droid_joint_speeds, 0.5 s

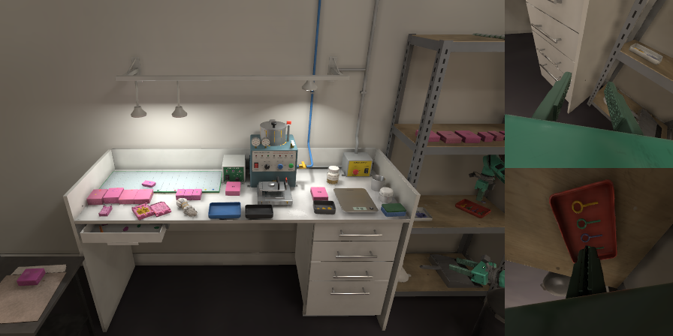R joints 62 -7 38 62 142 115 -78, 225 -654 637, 0 0 -100, -37 -93 0, 3. L joints -70 -40 27 77 73 55 97, 292 -45 611, 90 -33 -28, -34 -94 0, 58. Torso joints 269. Base. Camera 426 1376 1633, 49 -75 -44, -84 -54 0

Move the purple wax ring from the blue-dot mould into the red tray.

[0.01, 0.02, 0.00, -0.02, 0.00, 0.00, -0.01, 1.00, 0.00, 0.01, 0.00, 0.00, 0.00, 0.00, 0.00, 0.44, 0.000, 0.000, 0.000, 0.000]
